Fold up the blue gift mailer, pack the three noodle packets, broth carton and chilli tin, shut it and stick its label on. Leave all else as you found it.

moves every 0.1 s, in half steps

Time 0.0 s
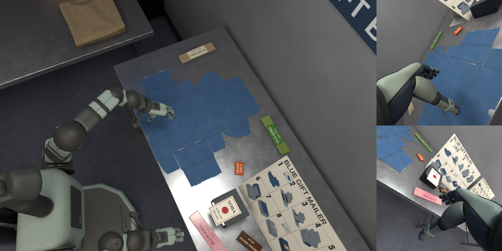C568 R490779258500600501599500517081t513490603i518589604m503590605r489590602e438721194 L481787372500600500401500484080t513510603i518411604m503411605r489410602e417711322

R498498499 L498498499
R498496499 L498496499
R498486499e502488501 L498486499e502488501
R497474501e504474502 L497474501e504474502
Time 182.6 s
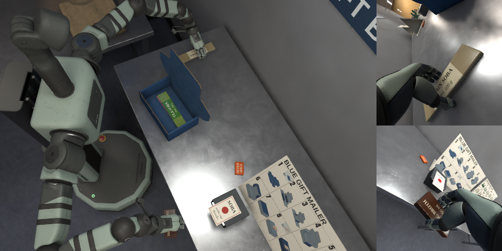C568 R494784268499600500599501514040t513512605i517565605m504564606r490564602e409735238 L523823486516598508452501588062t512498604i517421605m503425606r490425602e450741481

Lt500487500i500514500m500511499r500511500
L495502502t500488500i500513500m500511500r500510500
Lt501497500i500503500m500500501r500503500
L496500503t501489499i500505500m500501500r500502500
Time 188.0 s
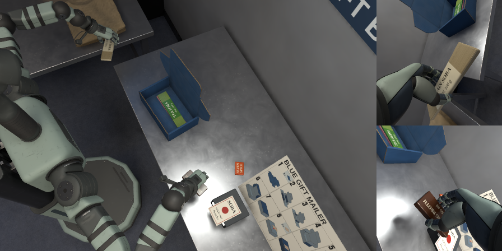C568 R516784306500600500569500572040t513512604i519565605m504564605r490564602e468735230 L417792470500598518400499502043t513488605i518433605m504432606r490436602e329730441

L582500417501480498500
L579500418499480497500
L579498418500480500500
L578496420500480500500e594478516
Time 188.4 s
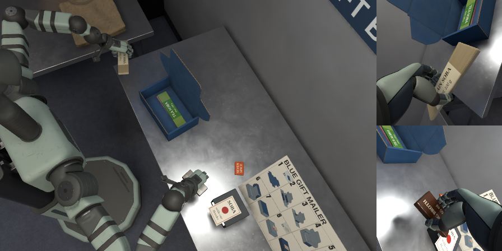C568 R516784306500600500569501572040t513512604i519564605m504564605r490564602e468735230 L435792453497598518401500487043t513488605i518433605m504432606r490436602e343725445

L581498419501480498500
L581500419501480498500
L581498419500480500500
L581498419498480499500
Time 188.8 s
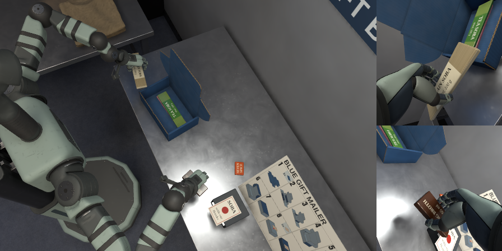C568 R516784306500600500569501572040t513512604i519564605m504564605r490564602e468735230 L454792434495598517404500472043t513488605i518433605m504432606r490436602e370719445

L580498421500480500500e635488458
L578498420501480498500
L579498418501480498500
L580498421500480500500
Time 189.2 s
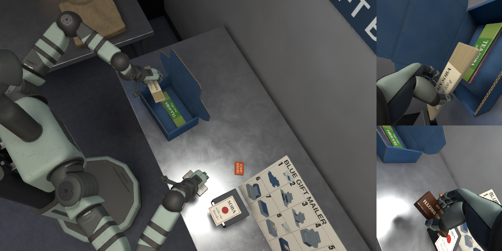C568 R516784306500600500569501572040t513512604i519564605m504564605r490564602e468735230 L472793416492598516409500458043t513488605i518433605m504432606r490436602e398716432

L579498418500480500500e610488400
L576502421500480500500e596482386
L564514435501484498500e574500400
L548530454501490498500
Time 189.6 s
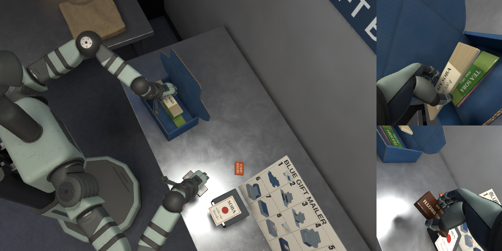C568 R517784305499600500569500572040t513512604i519564605m504564605r490564602e468735230 L488795400490598515416500446043t513488605i518433605m504432606r490436602e419715410

L526556479
L510574498498498499500t500479496m500509497r501502500
L502572505
L499562502
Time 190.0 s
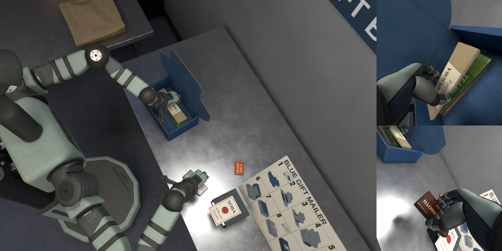C568 R516784306500600500569501572040t513512604i519564605m504564605r490564602e468734230 L491810399490599514417499445042t513488605i518433605m504433605r490436602e424724404

L498548499
L498534499
L496518500
L496506500
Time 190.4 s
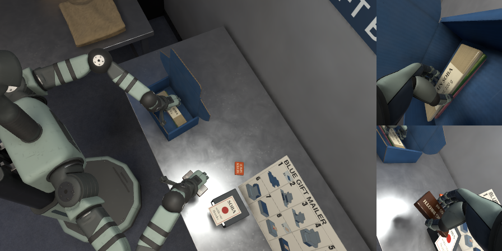C568 R516784306500600500569500572040t513512604i519564605m504564605r490564602e468735230 L491816399491598515417501445043t513488605i518433605m504433605r490436602e425729403

hold
hold
L497498501500500500500
hold
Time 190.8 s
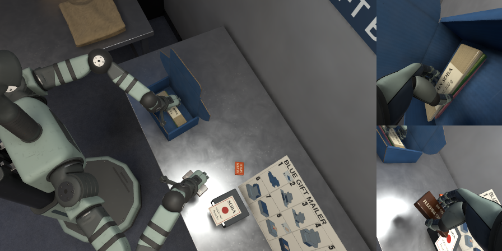C568 R516784306499600500569501572040t513512604i519564605m504564605r490564602e468735230 L491816399491598516417501445043t513488605i518433605m504433605r490436602e426729403

Rt501521496i498490499m499493499
hold
L497498501500500500500
hold
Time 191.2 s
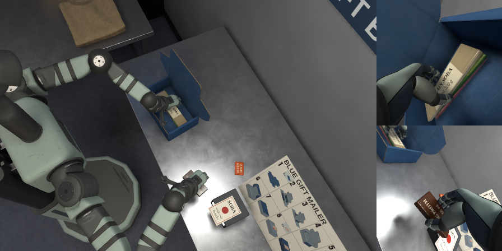C568 R516784306500600500569500572040t514512604i517565606m502564606r490563602e468735230 L491816399490598516417501445043t513488605i518433605m504433605r490436602e426729402

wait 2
Lt499480496i499510499r500501501
Lt499490499i500505500m500504499
Lt501500500i501500500m500499500r501500500
Lt500501500i500499500r500499500
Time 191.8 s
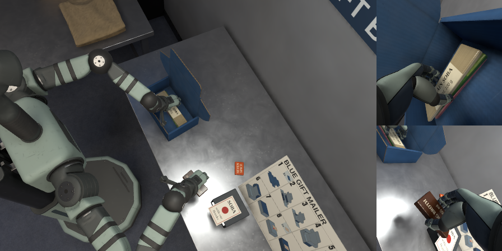C568 R516784306500600500569500572040t514512604i517565606m502564606r490563602e468735230 L491816399490598516417501445044t513489605i518432605m503432605r490437602e426729402

hold
Lt499500500i500499500m500499500r500498500
Rt499521496i501489498m501493498 Lt500501500i500498500m500498500r500497500
Lt500506500i500495500m500494500r500492500
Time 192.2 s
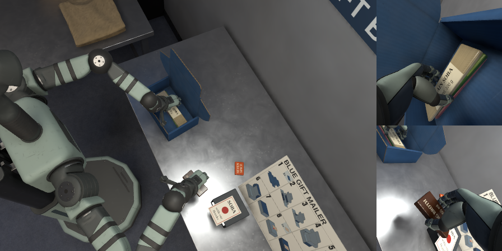C568 R516784306500600500569500572040t514512604i517565606m502564606r490563602e468735230 L491816399490598516417501445047t513491605i518430605m503431605r490435602e426729402

Lt500508500i500494500m500493500r500487500
Lt500506500i500496500m500496500r500490500
Lt500502500r500495500
R487500532500502500500 L494476499497500501500
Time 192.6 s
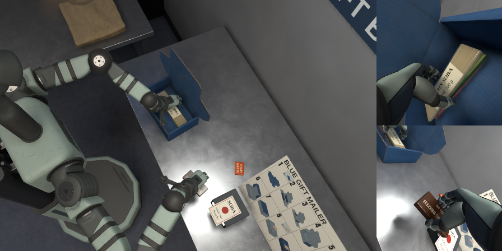C568 R516784306500600500569501572040t513512604i518564606m503564606r490563602e468735230 L491816399490598516417501445059t513497605i518425605m503425605r490424602e426729402

R471502579500504500500 L490442497
R461504610501506498500 L488422501
R460504616501508498500 L485418504
R460506616500508500500 L467434522498496499500
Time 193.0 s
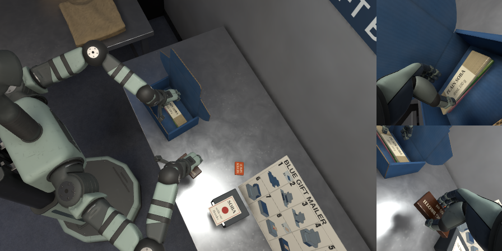C568 R510786327500600500572500569040t513512604i518564606m503564606r490563602e481726244 L489801399490598515417500445059t513497605i518425605m503425605r490424602e423719405

R460506616501506498500 L442460552497490496500
R457506617501506498500e550472637 L423480574497486496500
R457504617500508500500 L418486578496484498500e440472565
R458504615500508500500 L417488576496484498500e437474558
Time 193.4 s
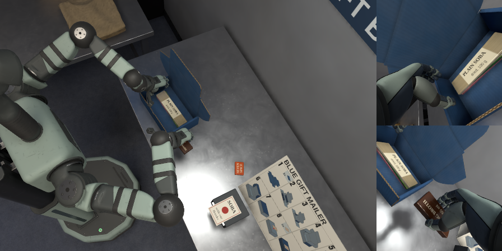C568 R501788353499600499576501565040t513512604i518564606m503564606r490563602e492719275 L475795413491599512422500437059t513497605i518425605m503425605r490424602e411711419

R461504614503506499500 L417490576495484497500
R461504614503506499500 L417492576495482496500
R458506615500506500500 L416494578495480496500
R458506615500508500500e459490636 L415496577495476496500
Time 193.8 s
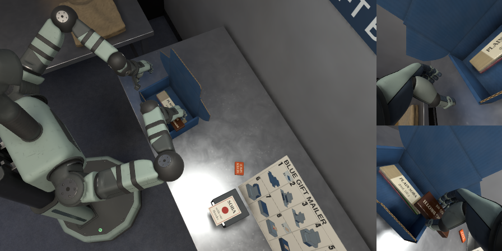C568 R493789378499600500579501561040t513512604i518564606m503564606r490563602e490716305 L457794431493600507432500427059t513497605i518425605m503425605r490424602e394708432

R460506616501508498500e449494626 L417496576495470493500
R462506612501506498500e442510616 L418494574495470493500
R462508608501506498500 L418492574496472494500
R472528582 L418492574498474495500e407520528
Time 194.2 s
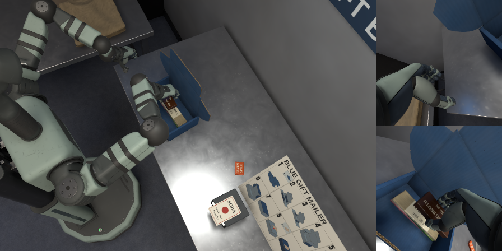C568 R485791404500600499583501556040t513512604i518564606m503564606r490563602e478717332 L439793448497600502449500414059t513497605i518425605m503425605r490424602e374709441

R490558540500502500500 L419494572497478496500e405526523
R504576511 L442494552497484496500e430516511
R507572499503500499500 L478496518
R504558495
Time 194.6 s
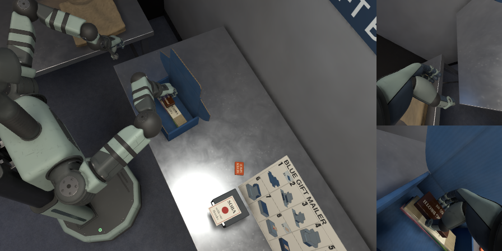C568 R484806410500600499583500556040t513512604i518564606m503564606r490563602e474726338 L427792460500600499460500408059t513497605i518425605m503425605r490424602e359712444

R502544496
R499528497
L496498498
hold
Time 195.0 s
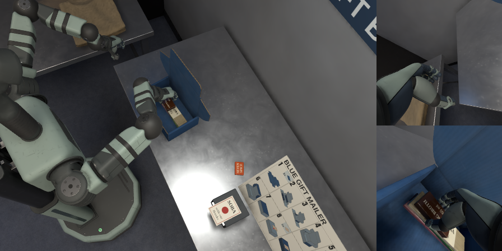C568 R484812410500600500583500556040t513512604i518564606m503564606r490563602e474730339 L427792459500600500460500408059t513497605i518425605m503425605r490424602e359712444

hold
hold
hold
hold
L500498496
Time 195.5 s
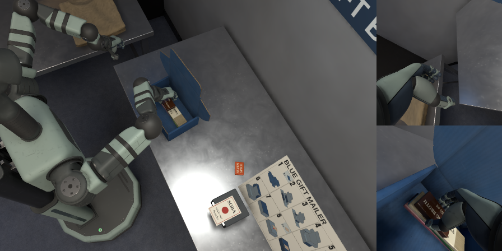C568 R484812410500600500583500556040t513512604i518564606m503564606r490563602e474730339 L427792459500600500460500408059t513497605i518425605m503425605r490424602e360712444

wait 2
Rt500520496i499490498m501494498
Rt500510499i500495499m500497499r500498500
Rt500499500i501500500m499500500r500501500
Ri500501500m500501500
Ri500501500m500501500r500501500
Rt499500500i500501500m500501500r500501500 L499496497
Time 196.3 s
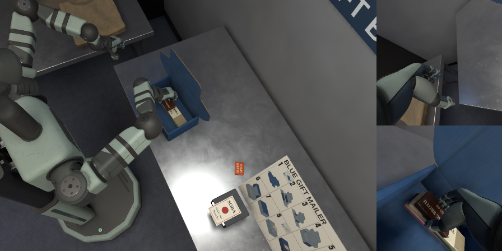C568 R484812410500600500583500556044t513510604i518566605m503565605r490565602e474730339 L427792459500600500460500408059t513497605i518425605m503425605r490424602e360712444

Rt500499500i500502500m500502500r500502500
Rt500495500i500505500m500506500r500506500
Rt500492500i500508500m500509500r500509500
Rt500495500m500507500r500508500
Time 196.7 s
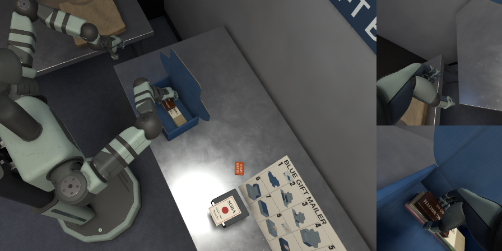C568 R484812410500600500583500556055t513504605i518572606m503572606r490571602e474730339 L427792459500600500460500408059t513497605i518425605m503425605r490424602e360712444

Rt500498500
Rt500501500i500501500
hold
R497474496
R496434494
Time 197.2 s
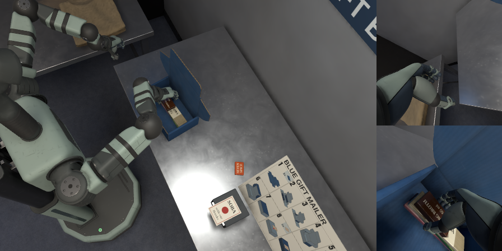C568 R484810410500600500583500556057t513504605i518574605m503574605r490574602e474729339 L427792459500600500460500408059t513497605i518425605m503425605r490424602e360712444

R501416480500502500500
R510426460500506500500
R525450434500510500500e535470450
R540472411500512500500e542472436
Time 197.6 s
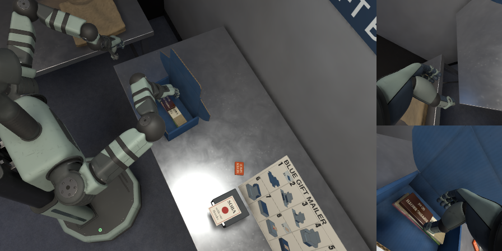C568 R486795402500600500585500552057t513504605i518574605m503574605r490574602e478719331 L427791459500600500460500408059t513497605i518425605m503425605r490424602e360712444

R552486396499514502500e540466426
R553490394499516502500
R556492396500518500500
R560496398500518500500
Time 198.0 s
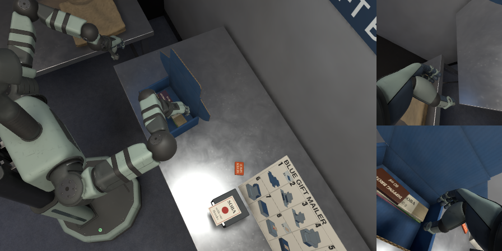C568 R498793380500600500591500542057t513504605i518574605m503574605r490574602e487713314 L427792459500600500460500408059t513497605i518425605m503425605r490424602e360712444

R567500401500518500500
R571504407498520499500e523512420
R577508417498520499500
R585514425500522500500
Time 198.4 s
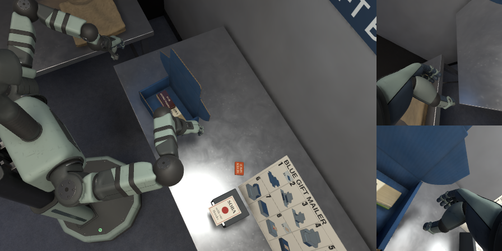C568 R514794360500600500596500528057t513504605i518574605m503574605r490574602e492714296 L427792459500600500460500408059t513497605i518425605m503425605r490424602e359712444

R594516434500522500500
R599520441500522500500
R603520447500520500500
R601518451500518500500
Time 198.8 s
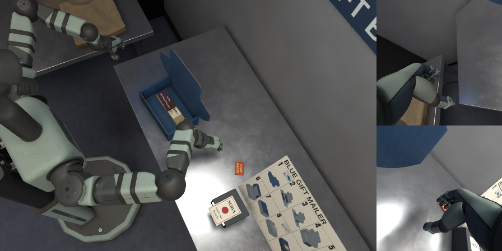C568 R536798347499600500599501512057t513504605i518574605m503574605r490574602e493718287 L427791459500600500460500408059t513497605i518425605m503425605r490424602e359712444

R604516450498518499500
R604514450500518500500e506532512
R603514452501516498500
R601514451501514498500
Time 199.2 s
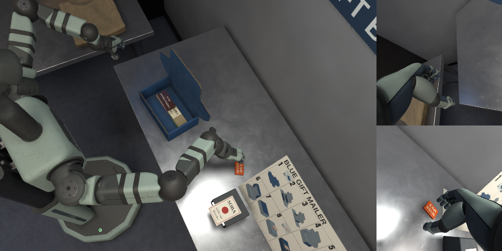C568 R560802336499600500600501499057t513504605i518574605m503574605r490574602e494724289 L427791459500600500460500408059t513497605i518425605m503425605r490424602e359712444

R574508462501510498500
R530500483
hold
hold
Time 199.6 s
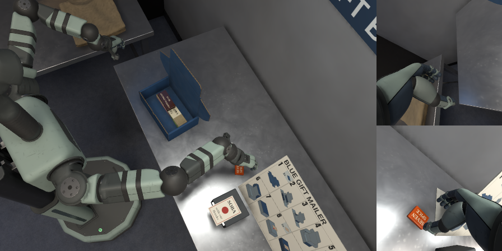C568 R570803331500600500600500495057t513504605i518574605m503574605r490574602e495728293 L427792459500600500460500408059t513497605i518425605m503425605r490424602e359712444

R496498498
hold
hold
R499500497
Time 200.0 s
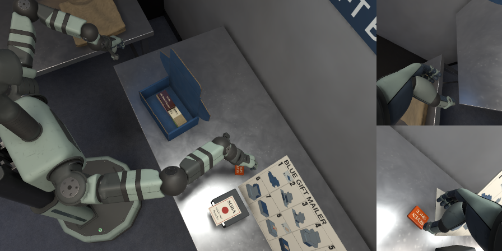C568 R570803331500600500600500494057t513504605i518574605m503574605r490574602e495728293 L427791459500600500460500408059t513497605i518425605m503425605r490424602e359712444

hold
hold
R496502498t500499500i500501500r500501500
R494522499t500497500i500503500m500503500r500504500
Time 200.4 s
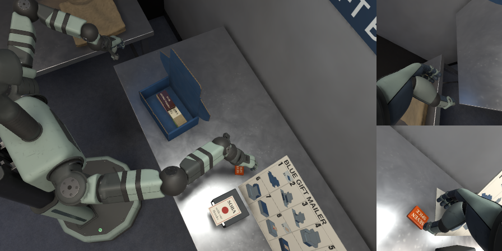C568 R570803331500600500600500494058t513504605i518574605m503574605r490575602e495728293 L427791459500600500460500408059t513497605i518425605m503425605r490424602e359712444

R494546499500498500500
R494554499500496500500
R494550499500496500500
R495542497500496500500t500499500
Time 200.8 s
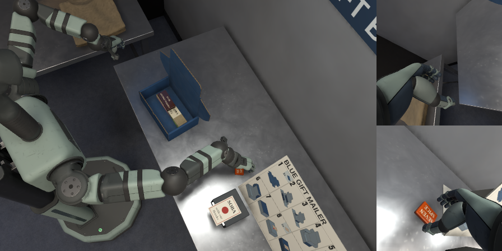C568 R569814331500600500600500497063t513502605i518577606m503577605r489578602e495734294 L427792459500600500460500408059t513497605i518425605m503425605r490424602e359712444

R497534496
R496530498
R496528498
R496518498
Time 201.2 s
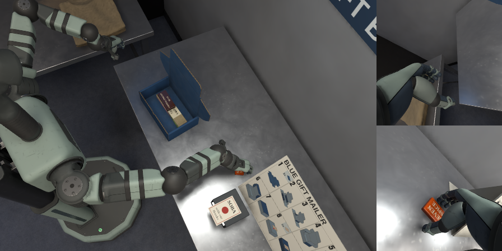C568 R569821331500600500600500498063t512501605i518577606m503576605r489578602e494739296 L427791459500600500460500408059t513497605i518425605m503425605r490424602e359712444

hold
Rm501502501
hold
Rt500501500i500499500m501498501r500498500
R496504498t500505500i500495500m500495500r500495500
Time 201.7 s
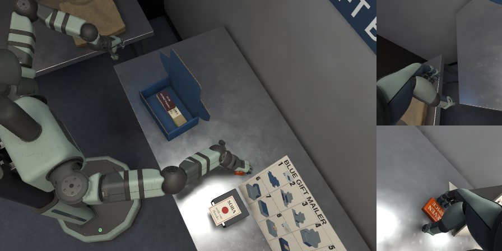C568 R569822331501600500600499498063t512501605i518577605m503576605r490577602e494739296 L427791459500600500460500408059t513497605i518425605m503425605r490424602e360712444

Rt500508500i500492500m500491500r500491500
Rt500511500i500490500m500488500r500490500
R495502497t500511500i500488500m500488500r500489500
Rt500511500i500488500m500489500r500489500
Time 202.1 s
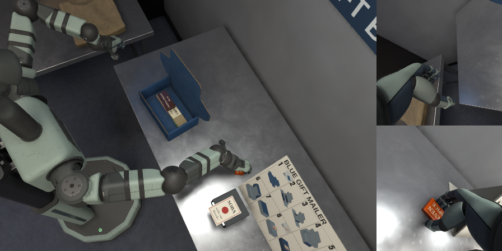C568 R569821331501600500600499498045t512510605i518569605m503565605r490567602e494739296 L427792459500600500460500408059t513497605i518425605m503425605r490424602e360712444

Rt500510500i500489500m500496500r500495500
R495502497t500498500i500495500m500501500r500495500
Rt500499500i500499500m500499500r500499500
R496502498t500507499i499495499m500496499
Rt501516497i499491498m500494499r500498499
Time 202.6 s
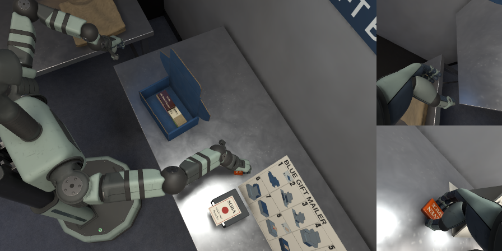C568 R569821331500600500600500498039t513512605i518564606m503563605r489561602e494739296 L427792459500600500460500408059t513497605i518425605m503425605r490424602e359712444

Rt501522495i499488497m500494498r500497499
Rt501520495m501494498r500496499
Rt501520495i500487497m501492498
hold
Rt500520496i500487498
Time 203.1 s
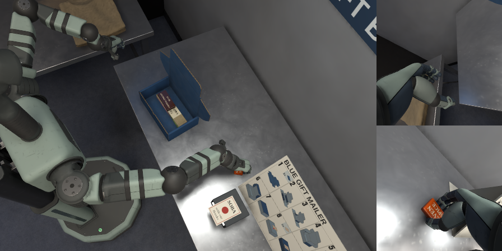C568 R569821331500600500600500498035t514514604i517562605m503561605r489560602e494739296 L427791459500600500460500408059t513497605i518425605m503425605r490424602e359712444

hold
R495494497
R488466501
R479434508500496500500
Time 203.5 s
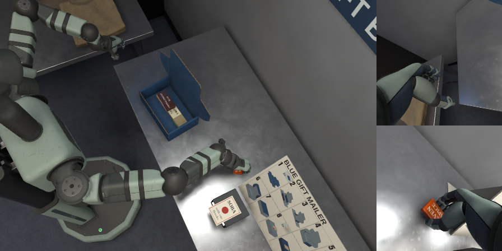C568 R568817332500600500600500498035t513514605i517561605m504560605r489560602e495736295 L427792459500600500460500408059t513497605i518425605m503425605r490424602e359712444

R449434522500488500500
R418450536500480500500
R404460543500476500500
R402464546500474500500
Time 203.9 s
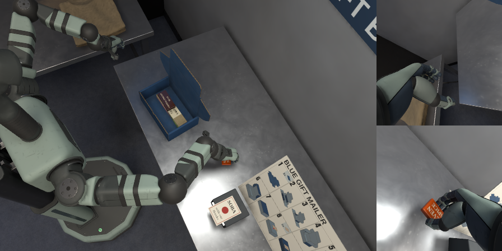C568 R550806340500600500599500513035t513513605i517561605m504560605r489559602e494724286 L427791459500600500460500408059t513497605i518425605m503425605r490424602e359712444

R402466546500474500500e496476485
R401466546500476500500
R401466544501480503500
R401466546501482503500
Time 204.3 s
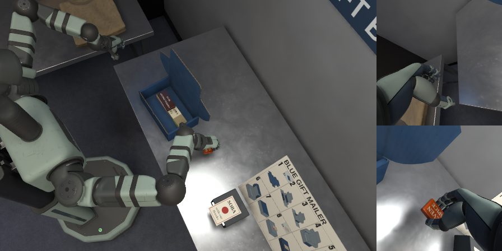C568 R529799350500600500595500530035t513513605i517561605m504560605r489559602e493718284 L427791459500600500460500408059t513497605i518425605m503425605r490424602e360712444

R403468551500482500500
R408470558500482500500
R415474566500484500500t499522495i500489497e490482562
R422478576500484500500e487486574
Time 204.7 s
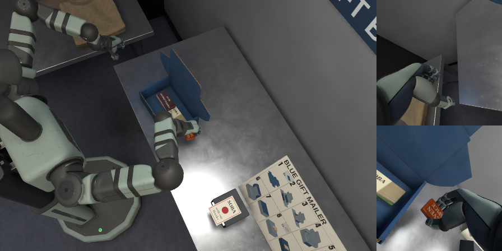C568 R509793364501600500591499542035t513514605i518561605m504560605r489560602e491712294 L427792459500600500460500408059t513497605i518425605m503425605r490424602e360712444

R434484588499484502500e483492583
R446488594499482502500
R460498592500484500500
R474512583502486501500
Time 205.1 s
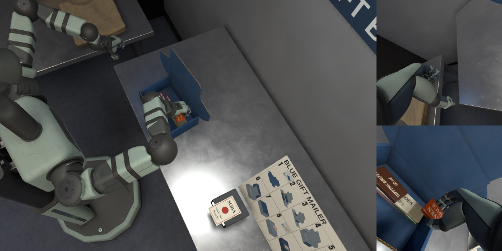C568 R498792385500600499585500553035t512514604i518561605m504560605r489560602e487711312 L427792459500600500460500408059t513497605i518425605m503425605r490424602e360712444

R487542549502492501500
R499568517
R504570500
R504560497e506548510
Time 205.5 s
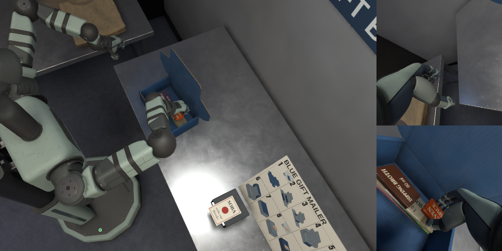C568 R498806389500600500584500555035t512514604i518561605m504560605r489560602e486719320 L427792459500600500460500408059t513497605i518425605m503425605r490424602e360712444

R502546496e504536506
R500534496e502526505
R499518497
hold
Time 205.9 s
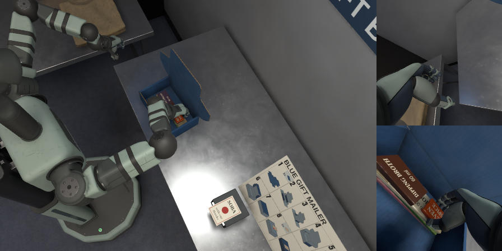C568 R498812390500600500584500555035t512514604i518561605m504560605r489560602e486724321 L427792459500600500460500408059t513497605i518425605m503425605r490424602e359712444

hold
hold
hold
hold
R500498496t501522495m500493498
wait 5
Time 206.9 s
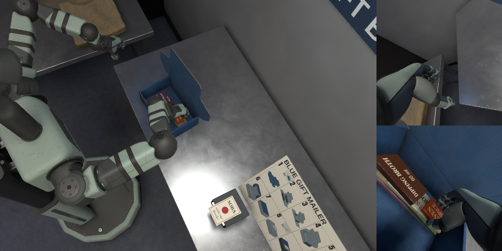C568 R499812389500600500584500555035t512514604i518561605m503560605r489560602e486724321 L427792459500600500460500408059t513497605i518425605m503425605r490424602e360712444

R499500497
R499502497
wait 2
Rt501511498i500495499m500497499r500499500
Rt500499500i500499500m500499500r500499500
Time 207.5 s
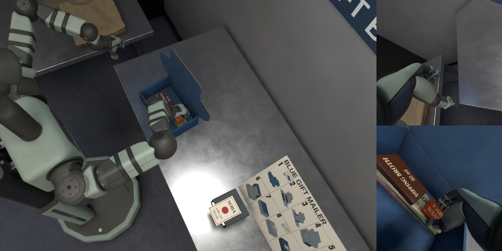C568 R499812389500600500584500555036t513513604i518561605m503561605r489560602e486725321 L427792459500600500460500408059t513497605i518425605m503425605r490424602e360712444

Ri500501500m500501500r500501500
hold
Rt500501500i500502500m500502500r500502500
Rt500500499i500502500m500502500r500502500
Rt500496500i500506500m500506500r500506500
Rt500493500i500511500m500512500r500510500
